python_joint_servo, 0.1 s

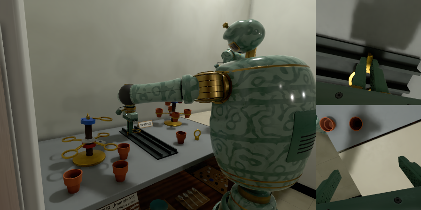R joints 129 59 -93 107 -119 133 -88, 453 -298 317, 1 0 -100, 100 0 1, 110. L joints 89 45 -89 72 112 -94 -27, 592 339 38, 1 0 -100, 99 12 1, 9. Torso joints 255. Base. Camera -361 701 408, 85 -49 -20, -49 -87 4
right.servo_j([2.260, 1.026, -1.632, 1.870, -2.072, 2.314, -1.541])
right.gripper.move(0.110)
left.servo_j([1.545, 0.792, -1.552, 1.260, 1.955, -1.646, -0.478])
left.gripper.move(0.009)
torso.move(0.255)
base.move(0.000, 0.000, 0.000)

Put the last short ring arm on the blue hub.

left.servo_j([1.546, 0.795, -1.552, 1.264, 1.956, -1.647, -0.477])
left.gripper.move(0.000)
